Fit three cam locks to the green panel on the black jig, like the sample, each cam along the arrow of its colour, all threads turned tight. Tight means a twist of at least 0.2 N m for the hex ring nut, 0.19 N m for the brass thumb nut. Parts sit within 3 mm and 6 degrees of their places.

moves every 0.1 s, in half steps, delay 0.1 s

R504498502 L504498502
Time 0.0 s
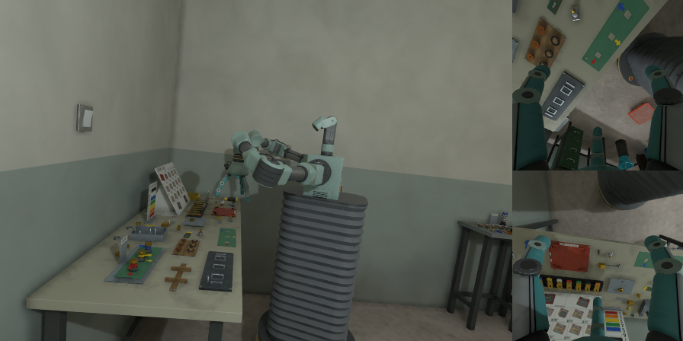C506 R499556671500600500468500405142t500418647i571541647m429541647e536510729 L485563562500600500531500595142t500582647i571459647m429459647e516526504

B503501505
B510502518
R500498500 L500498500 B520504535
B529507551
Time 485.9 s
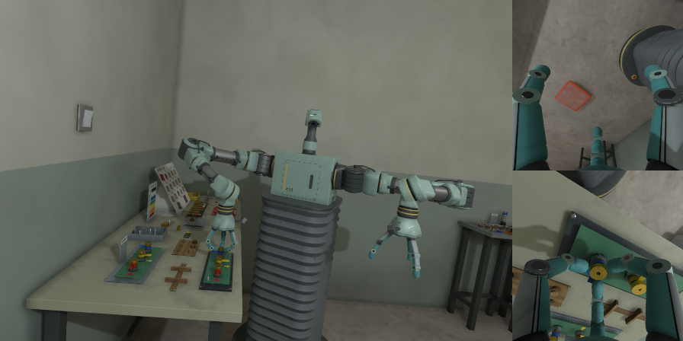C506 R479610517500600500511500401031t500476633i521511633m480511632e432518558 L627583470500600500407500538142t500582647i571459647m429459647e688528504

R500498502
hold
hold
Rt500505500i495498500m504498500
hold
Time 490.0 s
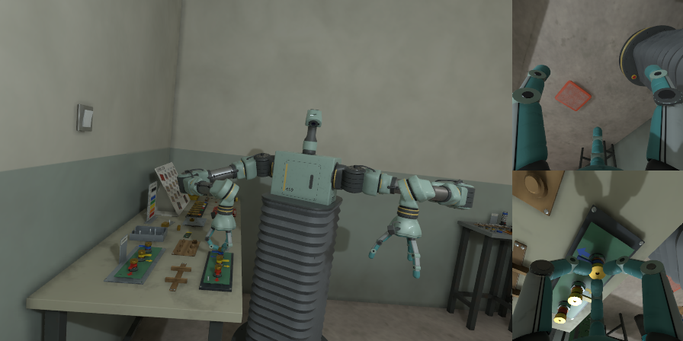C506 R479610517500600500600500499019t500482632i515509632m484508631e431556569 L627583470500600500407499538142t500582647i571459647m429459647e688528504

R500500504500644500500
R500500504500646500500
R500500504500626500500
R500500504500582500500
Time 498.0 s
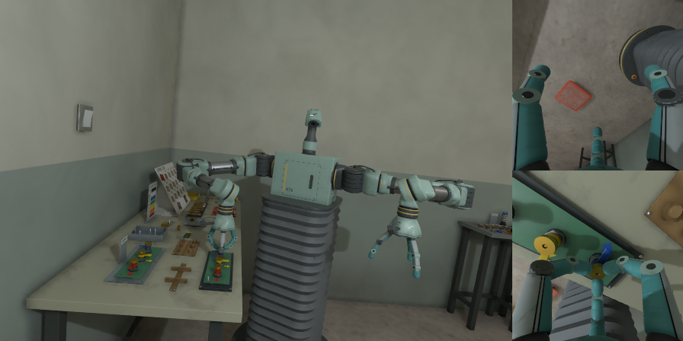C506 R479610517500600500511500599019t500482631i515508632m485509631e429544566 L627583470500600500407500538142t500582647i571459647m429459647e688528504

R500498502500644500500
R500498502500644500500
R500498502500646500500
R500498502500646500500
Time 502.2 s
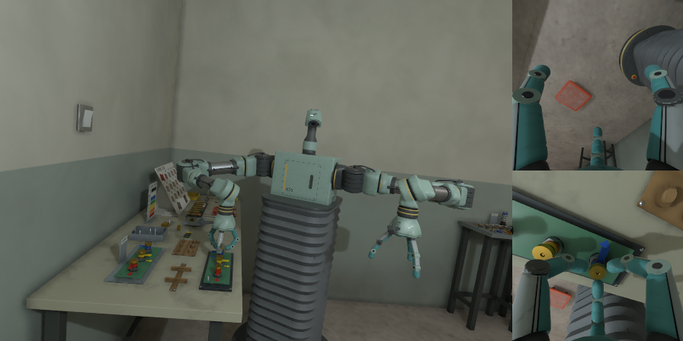C506 R479610517500600500496500600030t500477633i520512633m480512633e429542565 L627583470500600500407500538142t500582647i571459647m429459647e688528504

R498498502500364500500
R500498502500366500500
R500496504500366500500
R500498504500366500500
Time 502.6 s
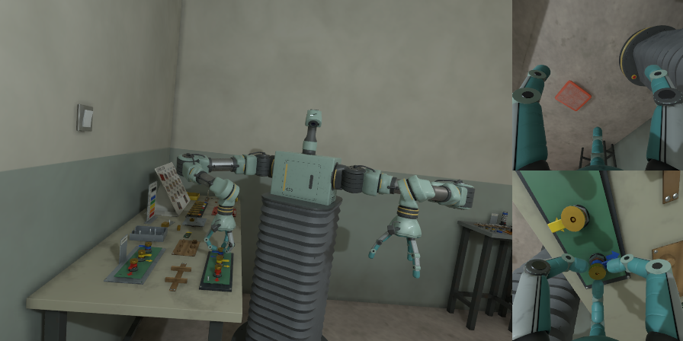C506 R479610517499600500423499564030t500477633i520512633m480512633e429535564 L627583470500600500407500538142t500582647i571459647m429459647e688528504

R500498504500364500500
R500498502500378498500
R500498502500420498500
R498498502500464500500
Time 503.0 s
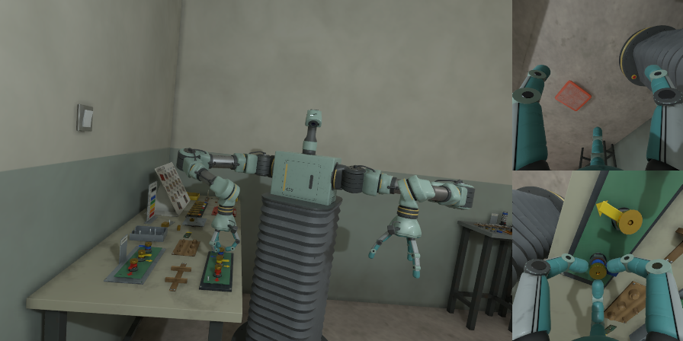C506 R479610517500600500401500486030t500477633i520512633m480512633e429529562 L627583470500600500407499538142t500582647i571459647m429459647e688528504

hold
hold
hold
R502498502t500506500i496497500m504497500
hold
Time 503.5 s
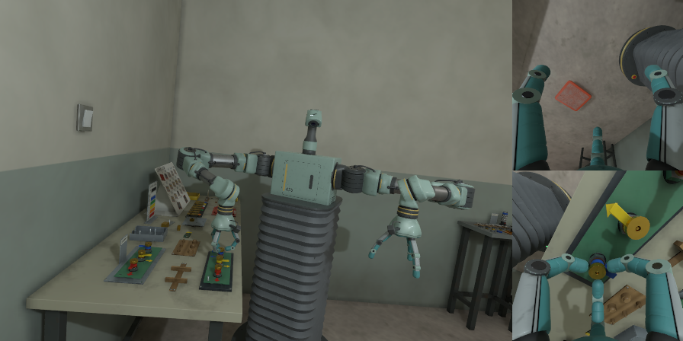C506 R479610517499600500402499483030t500477633i520512633m480512633e429528562 L627583470500600500407499538142t500582647i571459647m429459647e688528504

Ri495497500m504497500
Rt500499500i495498500m505497500
Rt500501499i497498498m504498498
R500498502500506500500t500506496i491495494m509495494
R500498502500542500500t500510493i486492489m514492489
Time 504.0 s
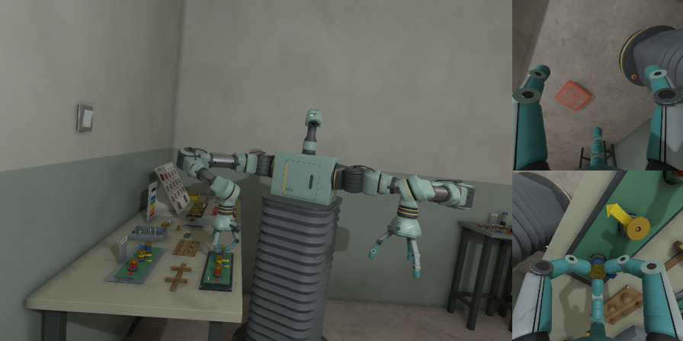C506 R479610517499600500401499483021t500481633i516509633m484509633e429528562 L626583470500600500407500538142t500582647i571459647m429459647e688528504

R500498502500584500500t500510493i485492489m514492489
R500498502498614500500
R500498502498624500500i486493490
R500498502498626500500
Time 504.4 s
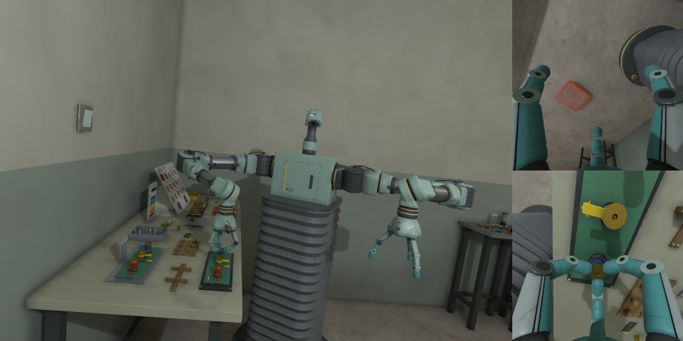C506 R479610517500600500405500532019t500482632i515508632m485509632e429531563 L627583470500600500407499538142t500582647i571459647m429459647e688528504

R500498502500626500500
R500498502500626500500
R500498502500626500500
R500498502500626500500
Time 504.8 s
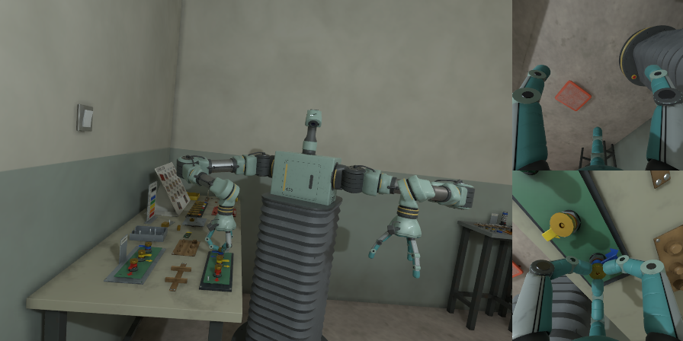C506 R479610517500600500454500589019t500483632i516508632m485509632e429538564 L627583470500600500407500538142t500582647i571459647m429459647e688528504

R500498502500626500500
R500498502500624500500
R500498502500622502500t500506497i490495493m509493493
R500498502500606502500
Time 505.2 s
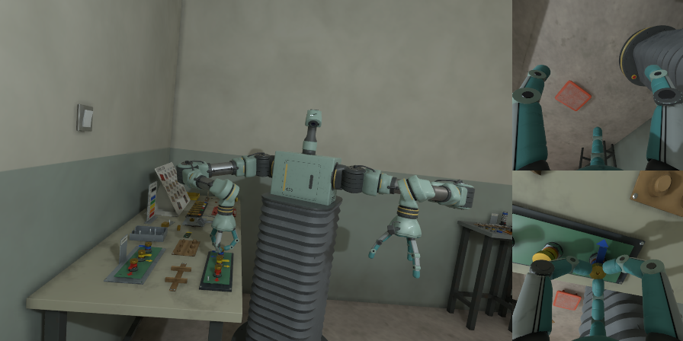C506 R479610517500600500529500596019t500483632i516507632m485510632e429544566 L627583470500600500407500538142t500582647i571459647m429459647e688528504

R500498502500590500500t500506496i487496492m509491492
R500498502500576500500t500505497i488498493m507491494
R500498502500572500500t500506496i486498492m508490493e502514502
R500498502500570500500t500508496i485497491m510489492
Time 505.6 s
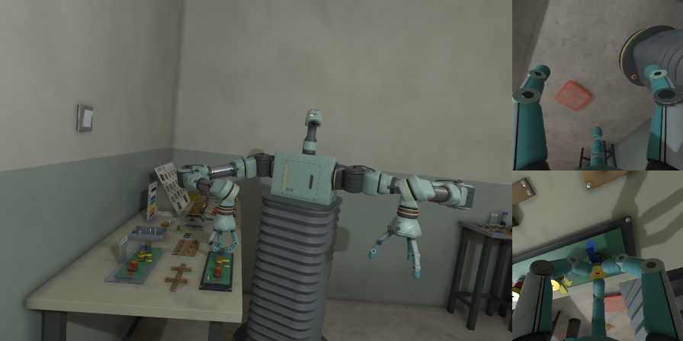C506 R479610517500600501578500562019t500483632i517506632m486510632e430550567 L627583470500600500407500538142t500582647i571459647m429459647e688528504

R500498502500570500500t500509495i484497490m511488491
R500498502500570500500i483497489
R500500502500572500500m510488490
R500500502500572500500
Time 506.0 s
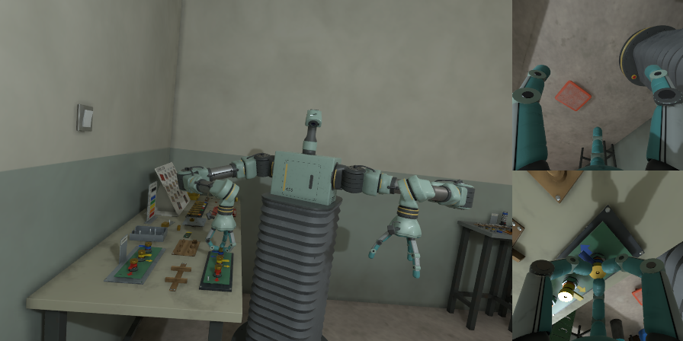C506 R479610517500600501596500529019t500483632i517506632m486510632e430552567 L627583470500600500407499538142t500582647i571459647m429459647e688528504

R500498502500568500500
R500498502500548500500
Ri482498489m509486490
hold
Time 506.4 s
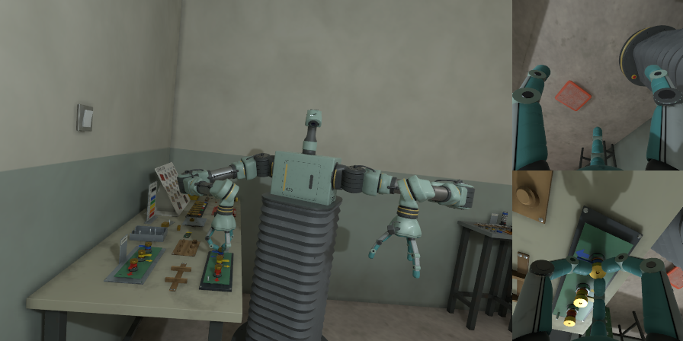C506 R479610517500600501600500494019t500482632i518505632m487511632e431555568 L626583470500600500407500538142t500582647i571459647m429459647e688528504

hold
Ri481500489m508484490
hold
hold
hold
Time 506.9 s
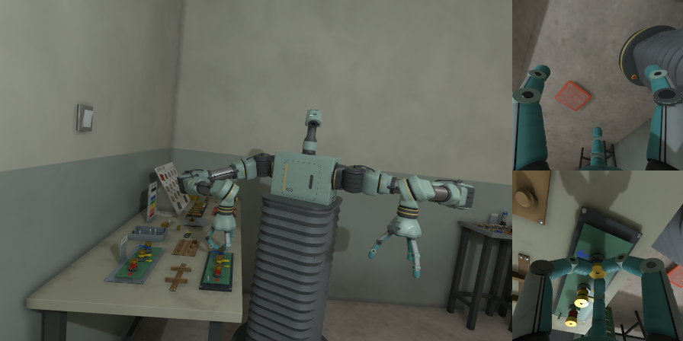C506 R479610517500600501600500493019t500482632i517505632m487511632e431555568 L626583470500600500407500538142t500582647i571459647m429459647e688528504

hold
Ri481501489m508483490
hold
hold
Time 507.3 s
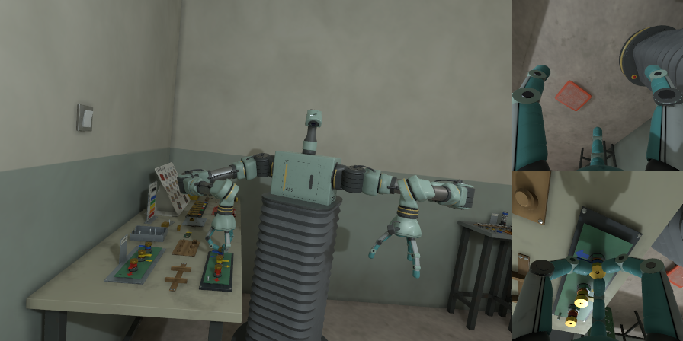C506 R479610517500600501600500493019t500482632i516506632m486511632e431555568 L627583470500600500407500538142t500582647i571459647m429459647e688528504

R498500502498514500500
R498500502500524500500m508482489
R500500502500532500500
R500500502500532500500
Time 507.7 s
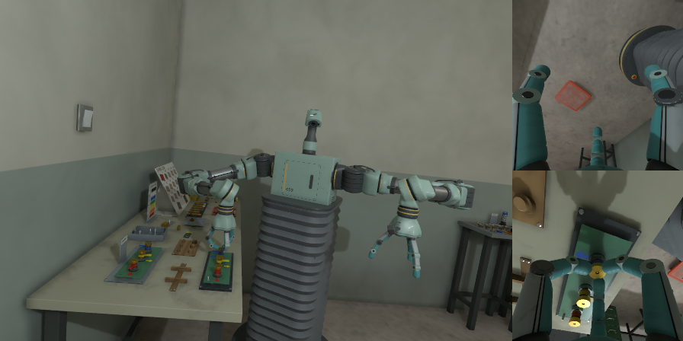C506 R479610517500600500599500486019t500482632i516506632m486510632e431556568 L627583470500600500407499538142t500582647i571459647m429459647e688528504

R498500502500524500500
Ri481502489
R498500502500506500500
hold
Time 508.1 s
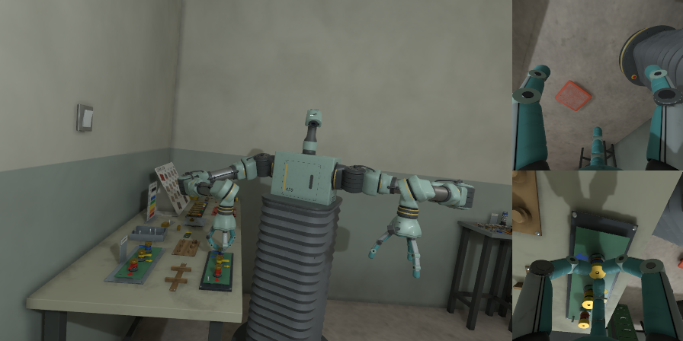C506 R479610517500600501597500474019t500482632i516506632m486510632e431557568 L627583470500600500407499538142t500582647i571459647m429459647e688528504

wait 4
Rt500505497i491499495m506492495
Rt500501500i499500500m501500500
Rt500498500i501501500m499501500
Rt500497500i502502500m497501500
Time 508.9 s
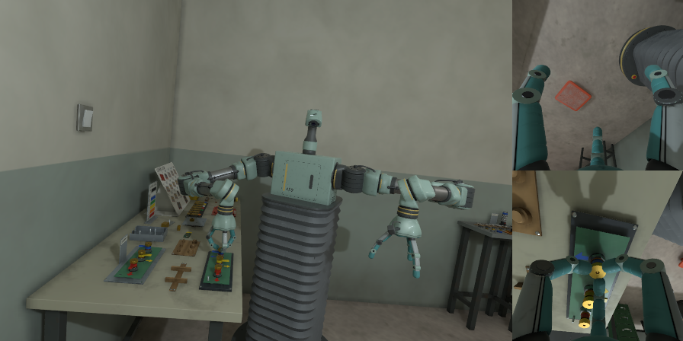C506 R479610517500600500596500474020t500482632i517506632m486511632e431557568 L627583470500600500407499538142t500582647i571459647m429459647e688528504

Rt500495500i503502500m496501500
Rt500492500i507505500m491503500
Rt500490501i509508500m490504500
Ri506506500
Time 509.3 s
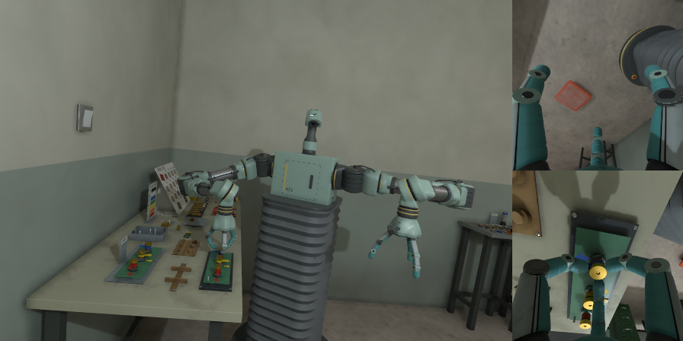C506 R479610517500600500596500473032t500475632i522510632m480513632e431557568 L626583470500600500407500538142t500582647i571459647m429459647e688528504

Rt500496500i503504500
hold
R500486504500496500500m499500500
R497468506500488500500
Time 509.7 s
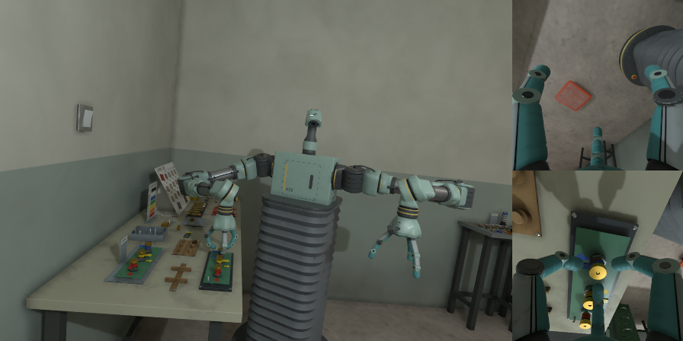C506 R479610517500600501596500473045t500469632i526515632m474516632e431557568 L627583470500600500407500538142t500582647i571459647m429459647e688528504

R486448519500470500500
R465436541500448500500
R443434566500428500500
R422436588500414500500
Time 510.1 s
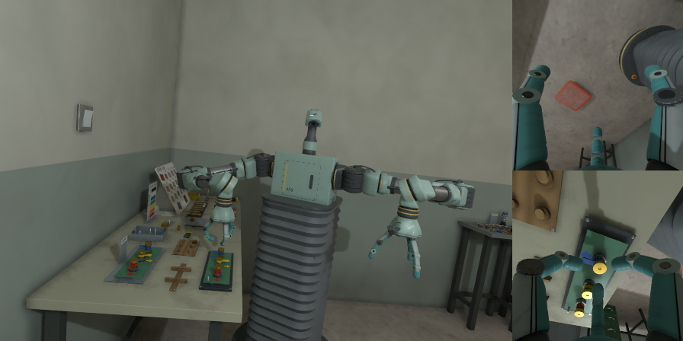C506 R476601521500600501600500494045t500469632i526515632m474516632e429551570 L627583470500600500407499538142t500582647i571459647m429459647e688528504

R413440601500406500500
R408440607500402498500
R413444601500406498500
R422450590500414500500
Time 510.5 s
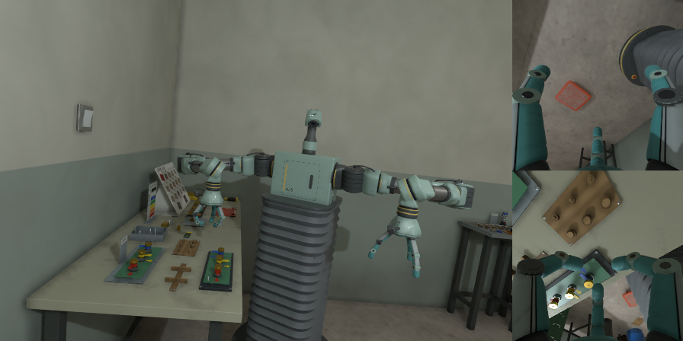C506 R460591538500600500587500549045t500469632i526515632m474516632e422538593 L626583470500600500407500538142t500582647i571459647m429459647e688528504

R438460572500430500500
R456470554502450500500
R472480533502470500500
hold
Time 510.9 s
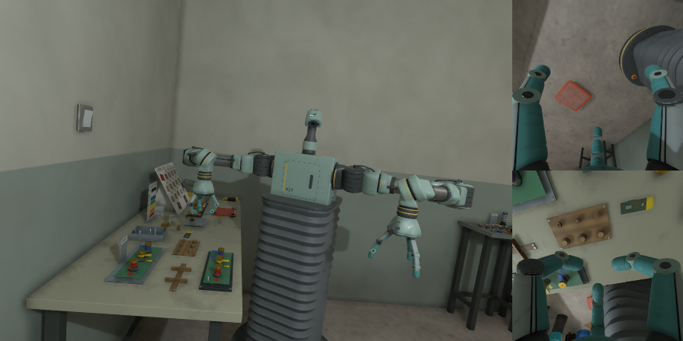C506 R450584551500600500561500579045t500469632i526515632m474516632e422531614 L626583470500600500407500538142t500582647i571459647m429459647e688528504

R495496506
hold
hold
hold
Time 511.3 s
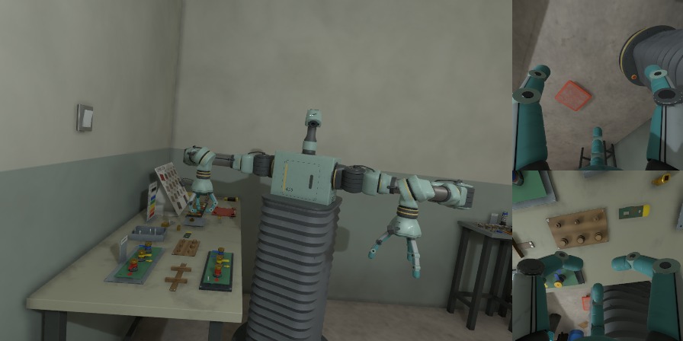C506 R449583552500600500558500581045t500469632i526515632m474516632e423530617 L626583470500600500407500538142t500582647i571459647m429459647e688528504

hold
hold
R502498502
hold
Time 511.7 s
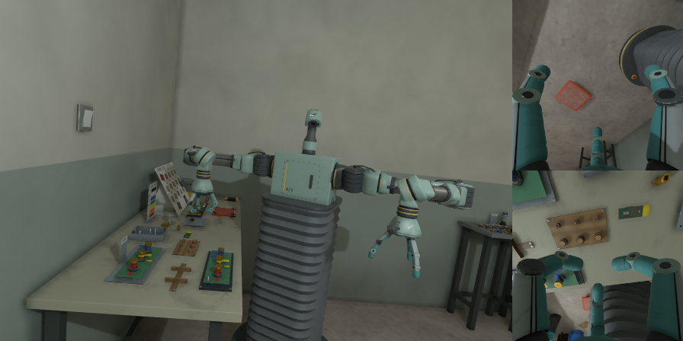C506 R449584552500600501558500581045t500469632i526515632m474516632e423530617 L626583470500600500407500538142t500582647i571459647m429459647e688528504

hold
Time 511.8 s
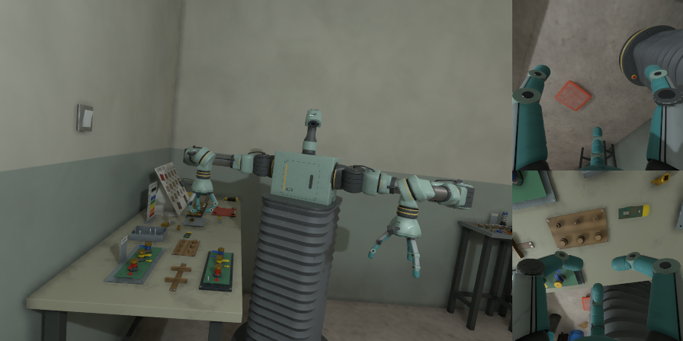C506 R449584552500600501558500581045t500469632i526515632m474516632e423530617 L626583470500600500407500538142t500582647i571459647m429459647e688528504

R502498502
done
